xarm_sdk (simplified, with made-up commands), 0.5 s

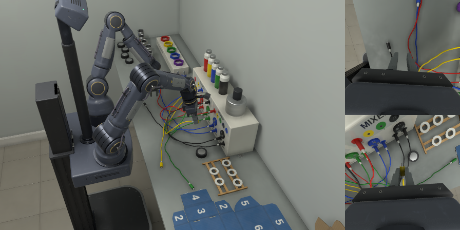R 501 -103 181, 23 -10 -97, -38 -93 1, 13. L 379 279 98, 5 25 -97, 98 -18 1, 23. Base. Camera 19 -1293 1301, 22 73 -65, 96 -29 0
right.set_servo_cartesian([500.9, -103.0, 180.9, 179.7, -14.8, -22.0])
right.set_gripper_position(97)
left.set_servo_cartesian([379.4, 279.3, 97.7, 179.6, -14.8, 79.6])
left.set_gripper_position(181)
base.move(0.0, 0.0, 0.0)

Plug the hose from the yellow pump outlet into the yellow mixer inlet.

right.set_servo_cartesian([573.2, -65.4, 165.6, 179.9, -14.8, -3.1])
right.set_gripper_position(0)
left.set_servo_cartesian([330.1, 307.1, 56.6, 180.0, -14.7, 97.9])
base.move(0.1, 0.0, 0.0)
